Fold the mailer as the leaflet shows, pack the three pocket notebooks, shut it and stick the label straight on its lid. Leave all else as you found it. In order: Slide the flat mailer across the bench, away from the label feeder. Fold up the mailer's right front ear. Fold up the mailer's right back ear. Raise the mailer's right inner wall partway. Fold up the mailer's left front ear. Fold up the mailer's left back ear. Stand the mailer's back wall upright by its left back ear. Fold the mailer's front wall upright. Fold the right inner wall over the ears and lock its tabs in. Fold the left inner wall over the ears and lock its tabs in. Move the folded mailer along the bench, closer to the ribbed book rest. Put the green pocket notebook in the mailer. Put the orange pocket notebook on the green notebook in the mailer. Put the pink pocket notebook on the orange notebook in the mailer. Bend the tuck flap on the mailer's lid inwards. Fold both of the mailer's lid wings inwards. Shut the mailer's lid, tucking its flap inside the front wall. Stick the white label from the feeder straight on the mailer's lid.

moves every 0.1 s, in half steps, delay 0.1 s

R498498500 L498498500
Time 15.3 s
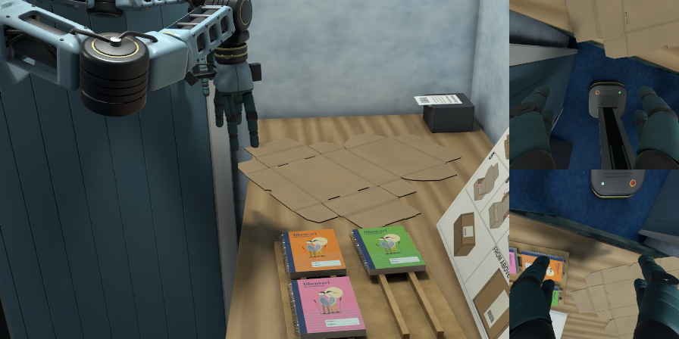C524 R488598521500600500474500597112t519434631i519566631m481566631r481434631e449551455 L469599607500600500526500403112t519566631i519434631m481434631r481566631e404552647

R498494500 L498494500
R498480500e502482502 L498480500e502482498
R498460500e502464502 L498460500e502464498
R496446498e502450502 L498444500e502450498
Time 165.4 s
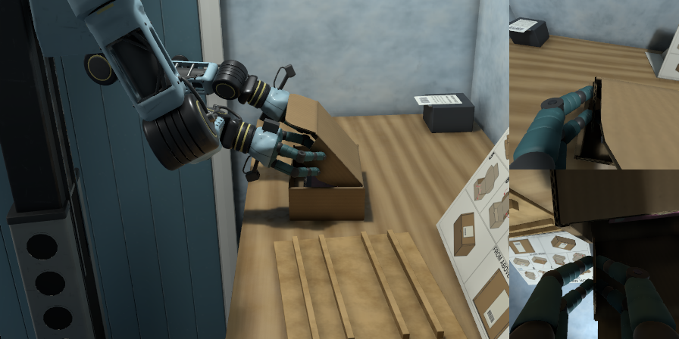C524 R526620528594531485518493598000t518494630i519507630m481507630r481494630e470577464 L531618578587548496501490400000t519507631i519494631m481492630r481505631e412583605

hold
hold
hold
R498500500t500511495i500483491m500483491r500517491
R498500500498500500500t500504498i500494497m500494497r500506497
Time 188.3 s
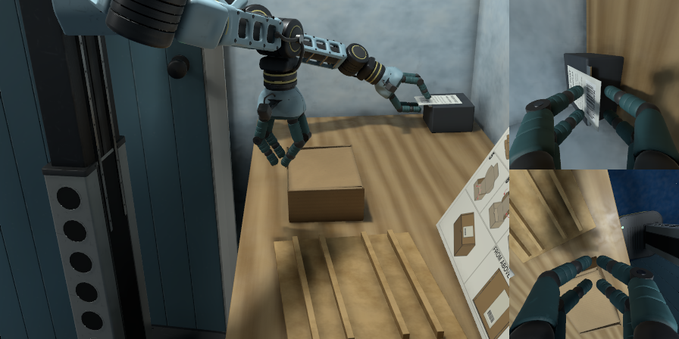C524 R509609513500600500408500538005t518490631i519511631m481510631r481490631e463529457 L608631653584554497446584501026t519521631i519479631m481479631r481521631e495570633

L496492500t500494500i500506500m500506500r500494500
Lt500494500i500506500m500506500r500494500
L496494500t500494500i500506500m500506500r500494500
Lt500494500i500506500m500506500r500494500
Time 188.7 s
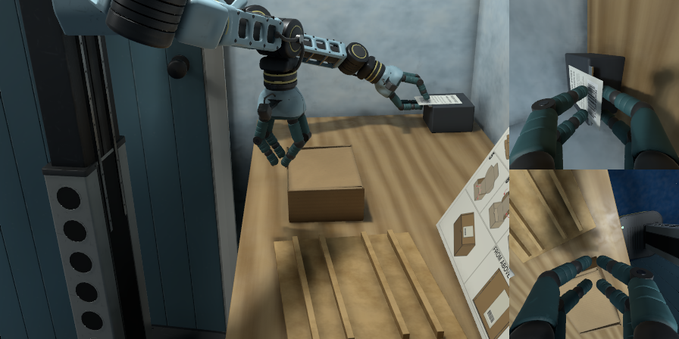C524 R509609513500600500408500538005t518490631i519511631m481510631r481490631e463529457 L608631653584554497446584501010t519513631i519486632m481486631r481514631e494571632

Lt500494500i500506500m500506500r500494500
Lt500494500i500506500m500506500r500494500
Li500506500m500506500r500495500
L498496500t500497498i500506497m500505498r500495498
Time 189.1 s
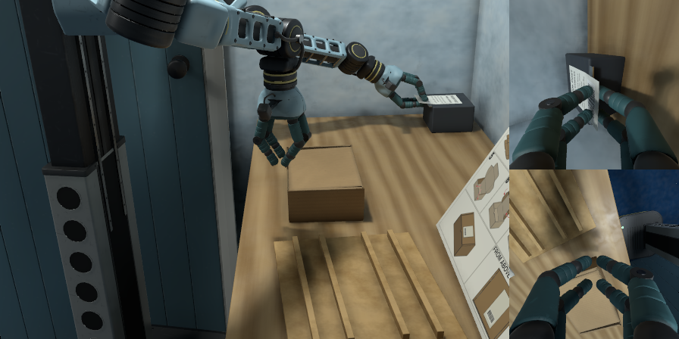C524 R509609513500600500408500538005t518490631i519511631m481510631r481490631e463529457 L608630653584554497446584501000t519507632i519491632m481491632r481508632e494571632

L498486500t500493495i500512493m500510494r500490494
L496472498t500489494i500517490m500516491r500485491
L485458489
L474448478
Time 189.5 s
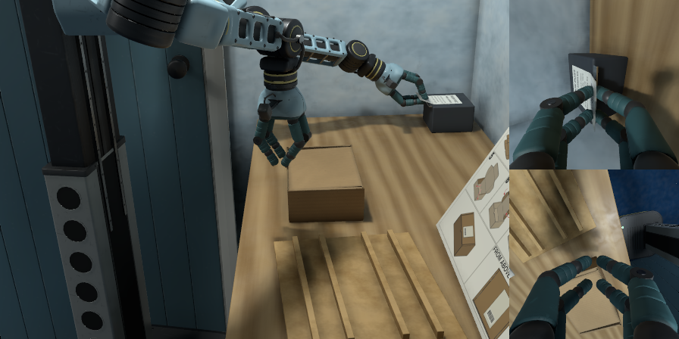C524 R509609513500600500408500538005t518490631i519511631m481510631r481490631e463529457 L608628653584554497446584501000t519505630i519493631m481493631r481505630e494571631

L467442464t500492496r500488494e464520440
L465440456m500515492
L463442454
L463444454
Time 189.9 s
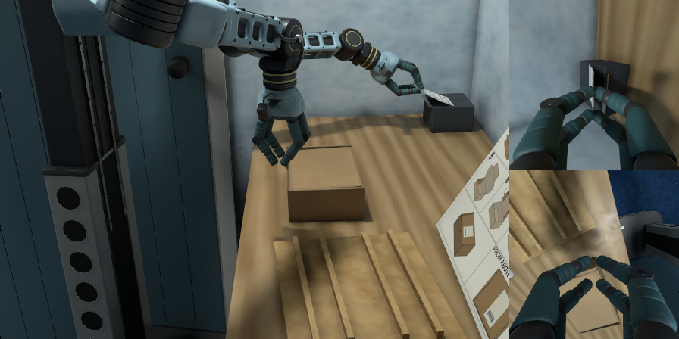C524 R509609513500600500408500538005t518490631i519511631m481510631r481490631e463529457 L603619647584554497446584501000t519504630i519493631m481493631r481504630e486576622

L467450458
L471456464
L480470477e483504481
L489486489
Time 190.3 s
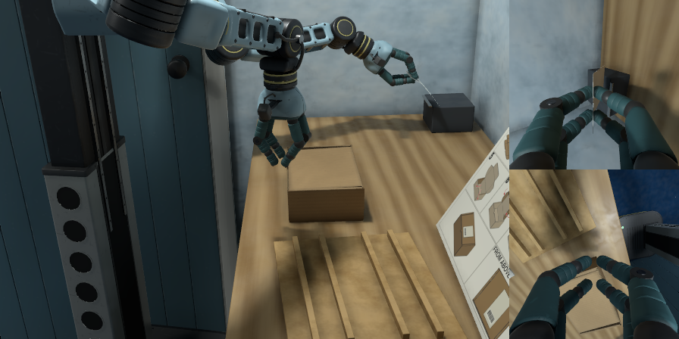C524 R509609513500600500408500538005t518490631i519511631m481510631r481490631e463529457 L597610640584555498445584501000t519504630i519493631m481493631r481505630e480577612

hold
hold
hold
hold
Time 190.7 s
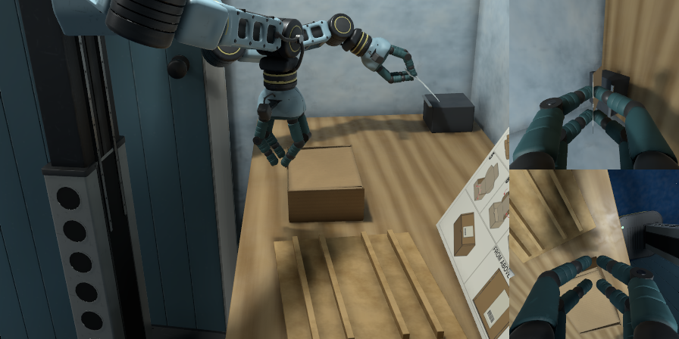C524 R509609513500600500408500538005t518490631i519511631m481510631r481490631e463529457 L596608638584554498446584501000t519504630i519493631m481493631r481504630e478578611

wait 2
L500500502
hold
Li500517491m500516492r500489495
hold
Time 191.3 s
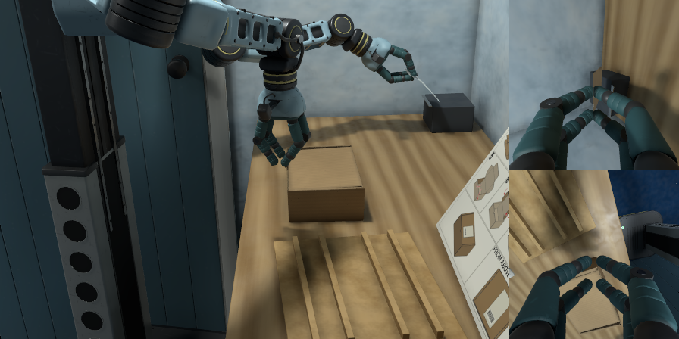C524 R509609513500600500408500538005t518490631i519511631m481510631r481490631e463529457 L596608638584554498446584501000t519504630i519493631m481493631r481505630e479578611

hold
Le499502508
Le494508522
Le490512533
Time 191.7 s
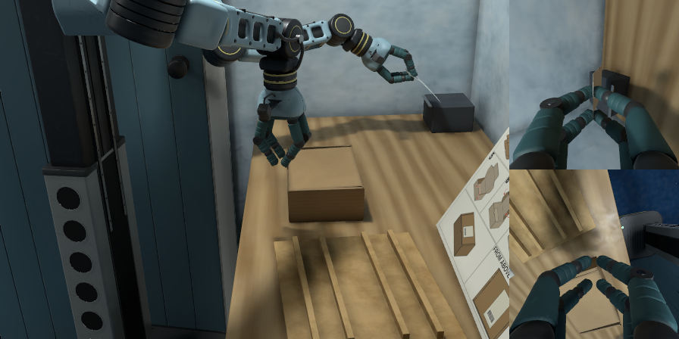C524 R509609513500600500408500538005t518490631i519511631m481510631r481490631e463529457 L596608638584554498446584501000t519504630i519493631m481493631r481505630e479578612

hold
hold
hold
hold
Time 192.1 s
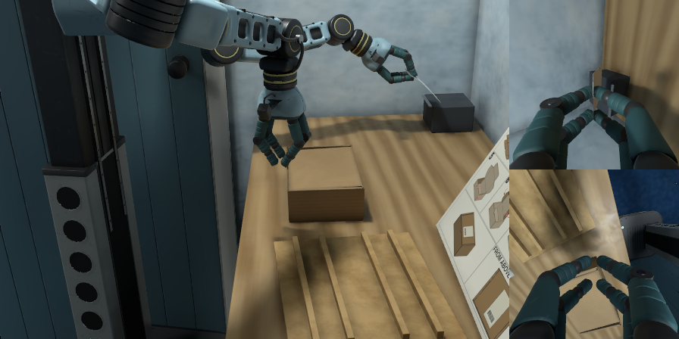C524 R509609513500600500408500538005t518490631i519511631m481510631r481490631e463529457 L596608638584554498446584501000t519504630i519493631m481493631r481505630e477579616

B499496505
B496488516
B493478529
B491468542
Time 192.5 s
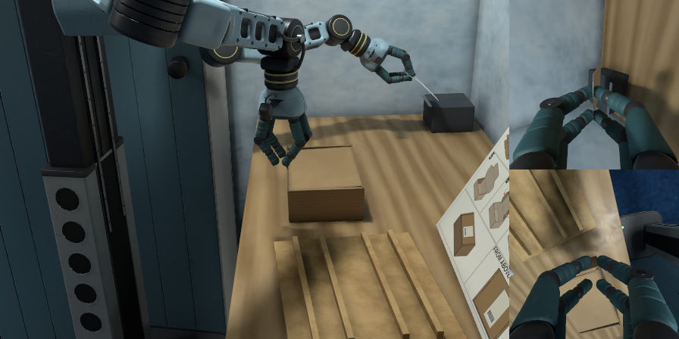C524 R510609513500600500407500536005t518490631i519511631m481510631r481490631e465529455 L594609641584555499445584500000t519504630i519493631m481493631r481505630e475579615

B489459554
B487452563
B486447569
B486444572
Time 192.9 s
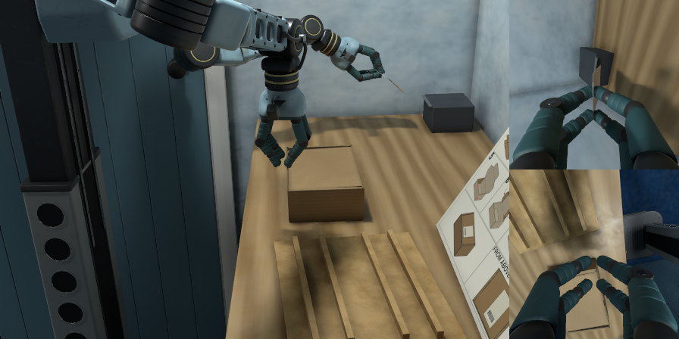C524 R510609511500600500402500521005t518490631i519511631m481510631r481490631e475529447 L573608650583554512446584492000t519504630i519493631m481493631r481505630e460579607

B486444572
L500500498 B486447570
B487451565
B489456557
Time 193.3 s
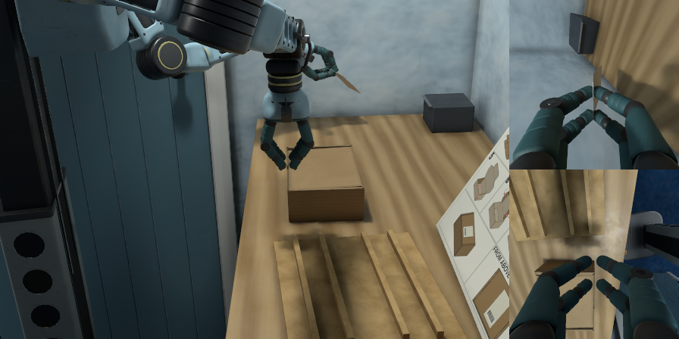C524 R511609509500600500400500499005t518490631i519511631m481510631r481490631e491529439 L543608658578554530449584480000t519504630i519493631m481493631r481505630e442579592

B491464547
B493474535
B495484521
B498494508
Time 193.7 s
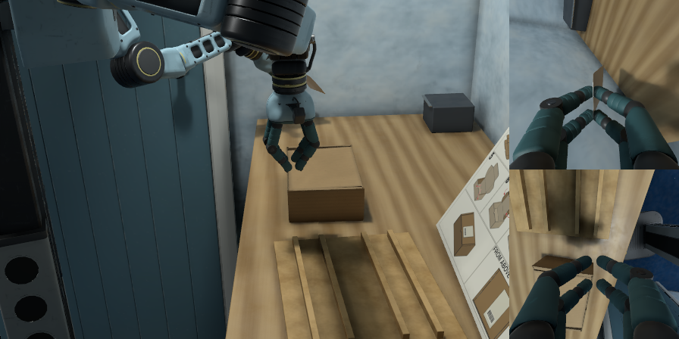C524 R513609507500600500401500484005t518490631i519511631m481510631r481490631e504529436 L521608659573554542453584473000t519504630i519493631m481493631r481505630e431579578

hold
Lt499493497m500516491r500489495
hold
hold
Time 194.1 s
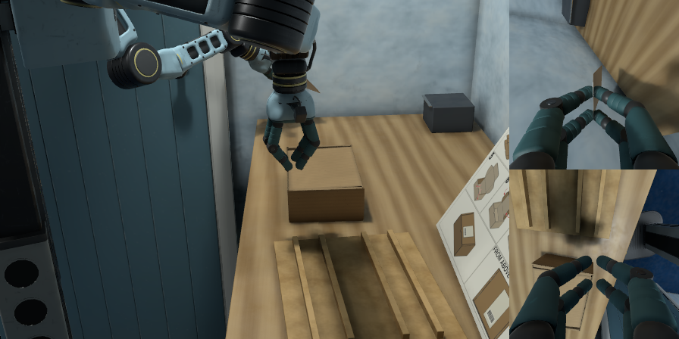C524 R513609508500600500401500483005t518490631i519511631m481510631r481490631e504529436 L520609661572554542453584472000t519505630i519493631m481493631r481505630e431579578

L497496492
R504500500 L498496474500504500500
R508500505500502500500 L501498450500508500500e480508477
R515500507500504500500 L503498420500512500500e454516473
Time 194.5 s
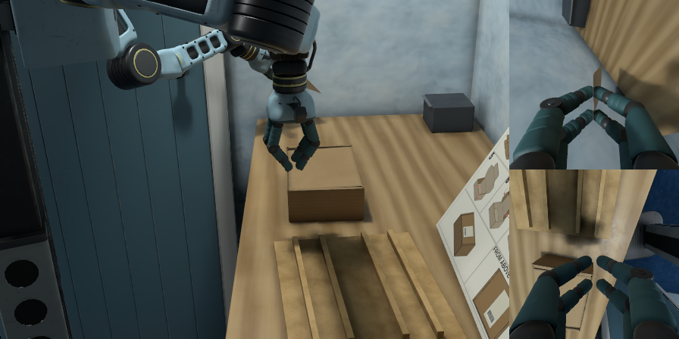C524 R513609508500600500401500483005t518490631i519511631m481510631r481490631e504529436 L520608659573554542453584473000t518505630i519493631m481494630r481505630e431580577

R517500509500504500500 L503498394500514498500e440520470
R523500508500506500500 L504498377500516498500e434518468
R527500510500506498500 L503498371500518498500e436514472
R533500512500508498500 L505498371500520498500e440510476
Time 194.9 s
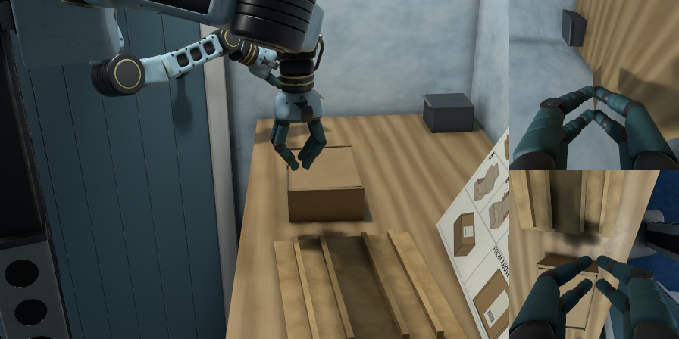C524 R516609509499600500401500486005t518490631i519511631m481510631r481490631e505530438 L521608642576554537451584476000t518505630i519493631m481494630r481505630e421583571

R535502516500508500500 L505498371500520498500e445508482
R537502516500508500500 L505498371500520500500e452504479
R539502515500508498500 L505498371500520500500e455502483
R539502515502508498500 L505498371500520498500e459502491
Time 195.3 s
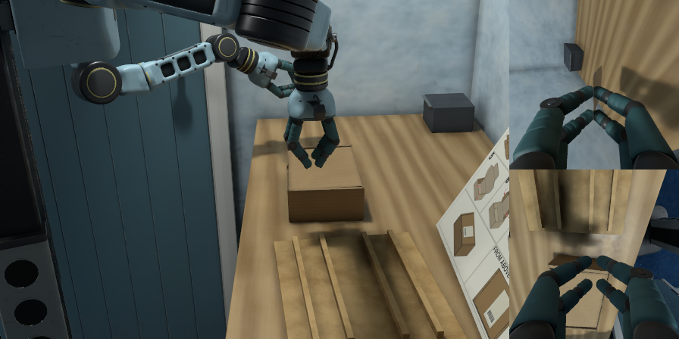C524 R523610512499600500400499490005t518490631i519511631m481510631r481490631e506530441 L522608618580554528449584482000t518505630i519493631m481494630r481505630e411584566

R539502515502508498500 L503498371500518498500e463500492
R539500515500508500500 L503496373500518498500e470500494
R537500516500510500500 L503498373500520500500e477498492
R537502516500508498500 L505498373498520500500e484500495
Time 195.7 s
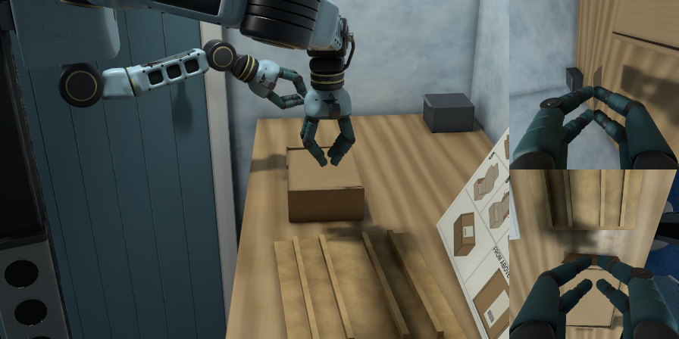C524 R531611514500600500400500496005t518490631i519511631m481510631r481490631e508531446 L523607595582553519448585488000t518505630i519493631m481494630r481505630e404584563

R535502516500508498500 L505498371498520498500e490500497
R531502514500508498500 L503498371498520498500e494502504
R525500512 L503498373500520498500e500500500
R521500509500504498500 L504498375500518500500e508500503
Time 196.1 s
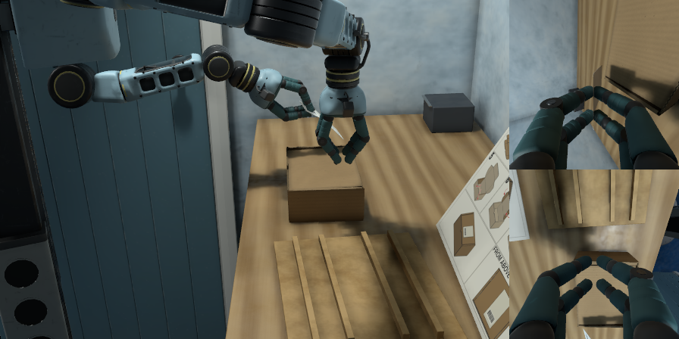C524 R538611517500600500400500501005t518490631i519511631m481510631r481490631e509532451 L524607571584553509447585494000t518505630i519493631m481494630r481505630e401584562

R519500507500504498500 L504496381500518500500t500493497i500518490r500490495e515500507
R515500507500504500500 L503496402500516500500e517502513
R510500505 L501498428500512500500e515502507
R504498504 L499500460
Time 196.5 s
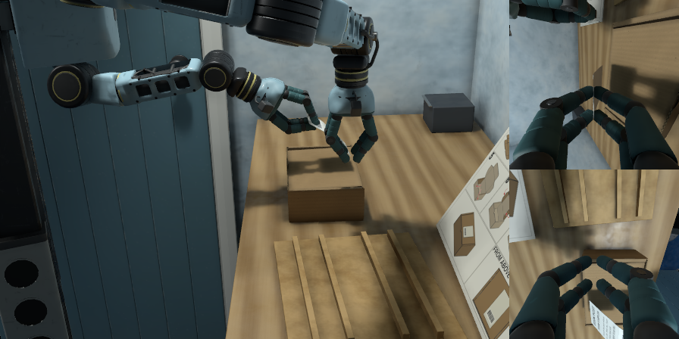C524 R542611518500600500400500504005t518490631i519511631m481510631r481490631e509532454 L525606550585553501447585500000t519505630i519494631m481494630r481505630e403584562

R500498502
hold
hold
hold
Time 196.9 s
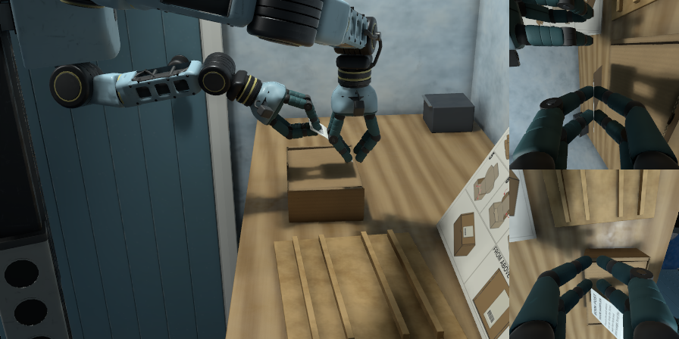C524 R542611519500600500400500504005t518490631i519511631m481510631r481490631e509532454 L526607545585553498447585501000t519505630i519494631m481494630r481505630e404584561

hold
hold
L498498504
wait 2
L496500502
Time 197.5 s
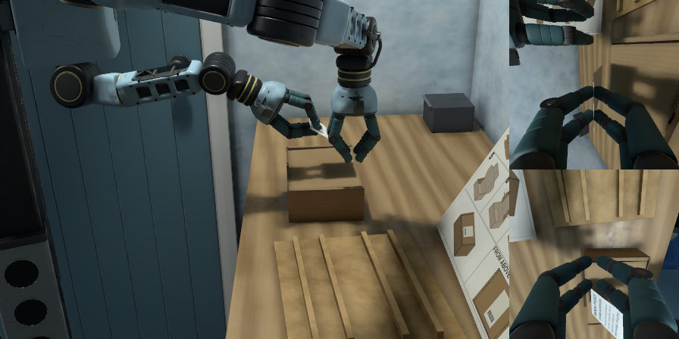C524 R542611519500600500400500504005t518490631i519511631m481510631r481490631e509532454 L526606545585553498447585501000t519505630i519494631m481494630r481505630e404584562

hold
hold
L496514502500502498500
R498500504 L496528504
R499504520 L494538506500502500500
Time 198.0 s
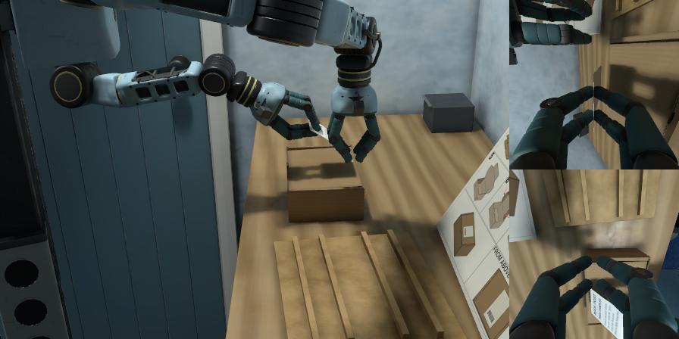C524 R542611519500600500400500504005t518490631i519511631m481510631r481490631e509532454 L525608545585553498447585502000t519505630i519494631m481494630r481505630e404584562

R499510540 L494540506
R498514556 L488536507500502502500
R498516562 L480532505500502506500
R498514564 L478530503498502506500
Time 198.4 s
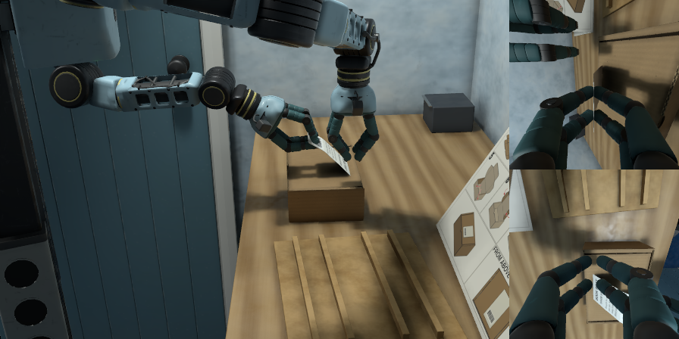C524 R543614526499600500400499504005t518490631i519511631m481510631r481490631e509534460 L524615546584553497447585502000t519505630i519494631m481494630r481505630e403584564

R498516562 L480530501499500508500
R498516560502502498500 L484530499500500506500
R498520558 L486530499500500506500
R496524552 L490528501
